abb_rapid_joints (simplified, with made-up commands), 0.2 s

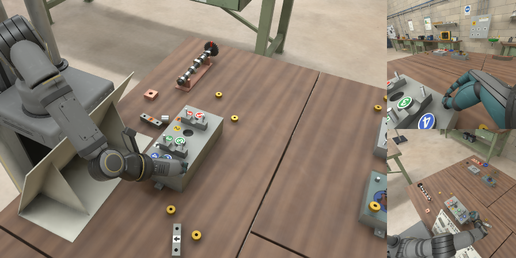R joints 39 45 19 94 63 50 -68, 542 -20 953, -10 71 -69, 98 17 4, 3, tips 13 28 104, 13 51 106, 6 37 58. Torso joints 592. Base. Camera 836 -501 1635, -33 63 -70, 88 47 0
MoveAbsJ [39.2,45.4,18.8,94.3,63.1,50.1,-68.1], v10, fine, tool0;
g_MoveTo 3.3;
Set_thumb [12.7,28.2,104.3];
Set_index [13.1,51.4,105.5];
Set_middle [5.8,36.8,57.5];
Set_torso [592.2];
Set_base [0.0,0.0,0.0];

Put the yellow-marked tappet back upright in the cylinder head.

MoveAbsJ [39.3,45.5,18.8,94.4,63.1,50.1,-68.2], v10, fine, tool0;
g_MoveTo 7.2;
Set_thumb [12.8,25.8,104.3];
Set_index [12.9,53.9,105.6];
Set_middle [5.8,36.8,59.5];
Set_base [0.1,-0.2,0.0];
